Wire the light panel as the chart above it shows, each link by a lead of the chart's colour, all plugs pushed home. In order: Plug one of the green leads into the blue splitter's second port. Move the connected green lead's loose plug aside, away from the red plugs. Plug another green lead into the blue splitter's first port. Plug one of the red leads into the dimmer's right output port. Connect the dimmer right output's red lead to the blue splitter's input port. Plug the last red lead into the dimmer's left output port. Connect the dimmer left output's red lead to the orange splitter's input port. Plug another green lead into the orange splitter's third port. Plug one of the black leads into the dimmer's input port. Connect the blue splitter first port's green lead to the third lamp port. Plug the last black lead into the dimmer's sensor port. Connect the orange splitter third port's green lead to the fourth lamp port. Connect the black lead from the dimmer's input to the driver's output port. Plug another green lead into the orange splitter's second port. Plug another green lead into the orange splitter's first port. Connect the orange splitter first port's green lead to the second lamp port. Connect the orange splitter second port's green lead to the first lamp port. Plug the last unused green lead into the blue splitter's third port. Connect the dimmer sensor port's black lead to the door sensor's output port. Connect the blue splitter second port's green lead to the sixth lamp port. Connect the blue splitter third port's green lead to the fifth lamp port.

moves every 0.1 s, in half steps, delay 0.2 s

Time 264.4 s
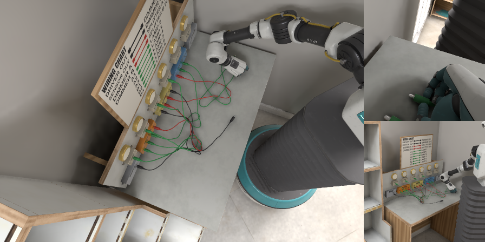C573 R558802411518593531587500450000t518535605i519557606m506543571r490540563l479539557e588713402

Ri500497500m500500497r500500497l500500498
Rm500500497l500500498
R502498498t500503499m500500497r500500497l500500498
R502498498t500505498i501495498m500500497l500501498
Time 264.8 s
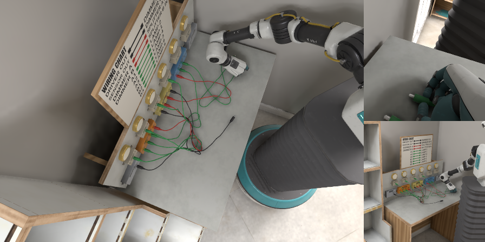C573 R558802411518593531587500450001t518535606i519557607m506543568r490540560l479540555e588713402

R502492498t500507497i501494497r500501498l500501498
R502486498t500508496i501493496m500501498
R500476498t501507497i501494497r499501498l500501499
R498468498500498500500t501503499i501497499m500501498l500501499
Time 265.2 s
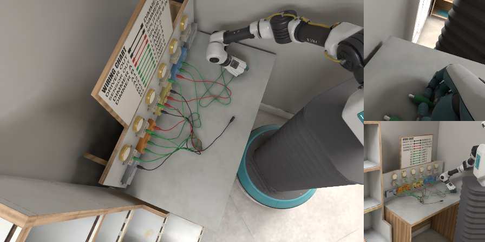C573 R559801411518593531587500450000t518535606i519557607m506543565r490541558l479541552e588712403

R494456497500488500500m500501499r499501499
R485446495502476500500r500502499
R469442495503462506500t500505498i500495498
R457444496503452510500
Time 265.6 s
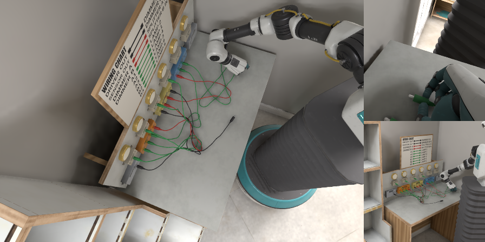C573 R558795411516593532589501454001t518535606i519557608m506545563r490542556l478542551e589708407

R447450497501446514500
R443456497502442516500
R438464498502442516500
R438468498502440516500
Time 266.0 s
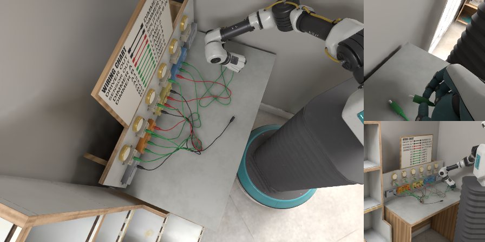C573 R548785410496593536599509487001t517535606i518557608m506545563r490543556l478542551e587701411

R435474496500440516500
R436476498500440516500
R434480498500440516500
R434484498500440516500
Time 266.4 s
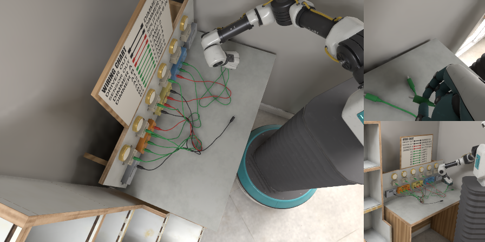C573 R536781410476592531596518521001t517535606i518557608m506545563r490543556l478542551e586696413

R432488498499438514500
R432492500501440514500
R430498501501440514500t501505498i501495497
R430506501499440514500t501506498i501494497
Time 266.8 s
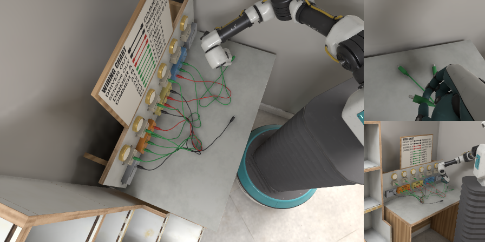C573 R523779410458589518579526556001t517535606i518557608m506545563r490543556l478542551e584692414

R436514502497446512500t501507497i501493496
R444520505497456510500t501508496i501492495
R460526506497468508500t502509495i502491495
R472526505497478506500t502510495i502490495
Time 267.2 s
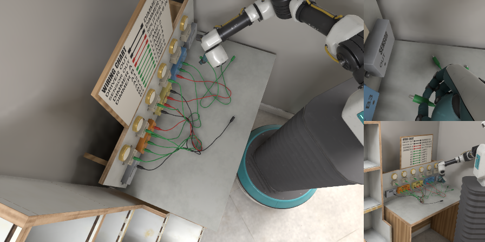C573 R510780410447585499551532580001t518535606i518557608m506545563r490543556l478542551e585693414

R488518501496488504500t501511495
Rt501509496i502491495
Rt500506498i501494497
Rt500504498i500495497
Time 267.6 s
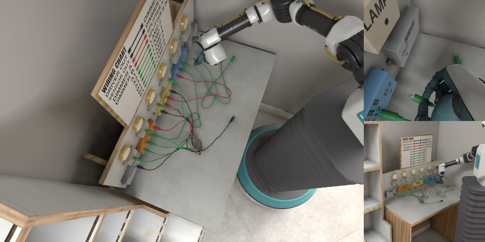C573 R505785410445583490538536585000t518535606i519556608m506545563r490543556l478542551e586695413

Ri500495497
hold
R496498500
R486498503
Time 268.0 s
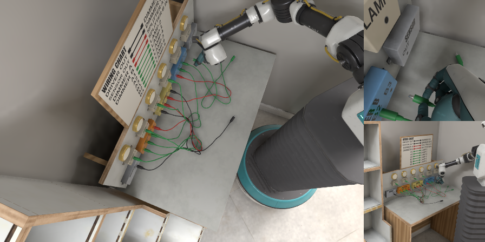C573 R505785410445583490539536585001t518535606i519556608m506545563r490543556l478542551e586695413

R477498508500498500500
R471498509
R473498511
R476496506
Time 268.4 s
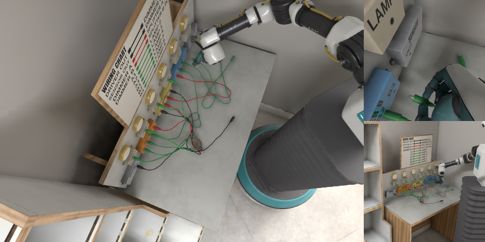C573 R502785412445583490538536585001t518535606i519556608m506545563r490543556l478542551e585698411

R484496504
R488496503
R490494503
R492488503
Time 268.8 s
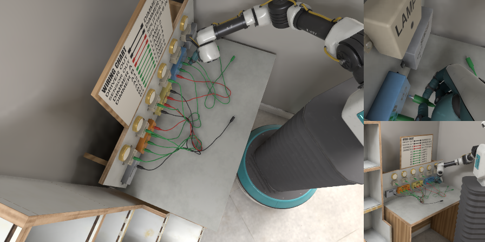C573 R498785413445583489538536585001t518535606i519556608m506545563r490543556l478542551e583700410

R494484501
Rt502506497
Rt502507497i501494497
Rt502509496i502493496
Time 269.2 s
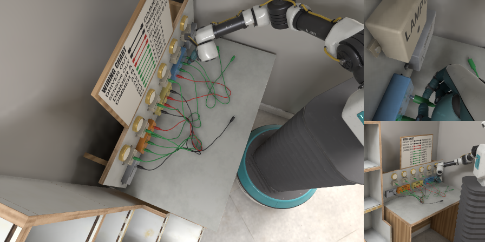C573 R497784414445583490538536585001t517535606i519556608m506545563r490543556l478542551e583699410

Ri502491495
Rt502511495i502490494
R494494501t503517490i503484489m500500501r500500501
R490494501t503521487i504480486
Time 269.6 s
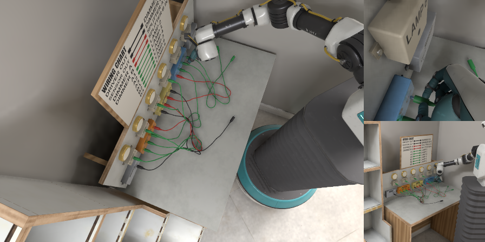C573 R497784414445583490538536585001t518535606i519557608m506545563r490543556l478542551e583699410

R486494501
R484494504t504522486m500500499r500500499
R482494504i505479485
R480494506
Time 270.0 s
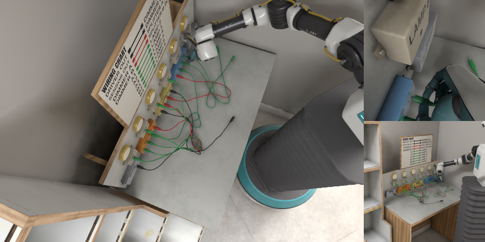C573 R496784414445583489538536585000t517536606i518557608m506545564r490543557l478542551e582700409

hold
R482494504
hold
hold
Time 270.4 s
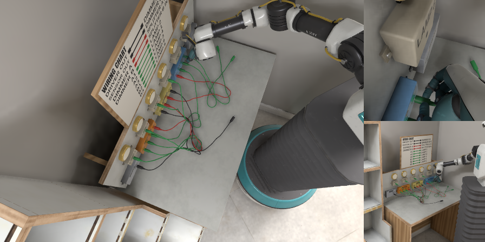C573 R495784415445583489538536585000t516536606i518557608m506545562r490543556l478542551e581701408

R494494501t505519488i505481486
R498494498t502509496i502490495
Rt500499500i500501500
R498494498t500497500i500503500
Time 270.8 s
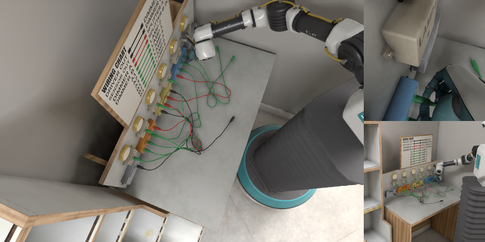C573 R495784415445583490538536585000t516536606i518557609m506545562r490543556l478542551e581700408

Rt500495501i499505500
Rt500495501
Rt500498500i499504500m500500501r500500501
Rt501500500m500499505r500499502l500500503
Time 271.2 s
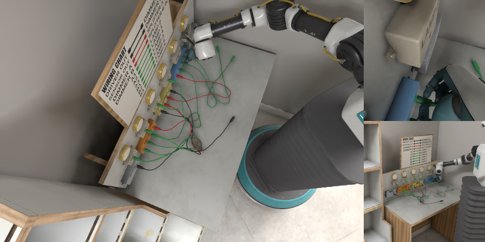C573 R494783415445583490538536585006t516532607i518562609m506545562r490543556l478542551e581700408

Rt501500500i500501500m500498507r500498506l500499503
Rt501498500i500501499m500498508r500499504l501498506
R504490500i500501499m500500506r500497504l500499503
R508482501m500501504r500498503l500500503
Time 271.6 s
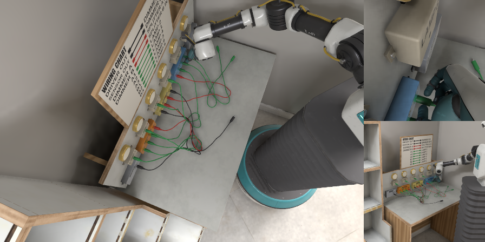C573 R494783415445583490538536585007t517531606i518564608m506543569r490541561l478541555e581700408

R514472503m500500502r500499503l500500502
R520468498502502500500m500500502r500500502
R532468479506514499500r500500502
R546472453508528497500r500500502l500500501
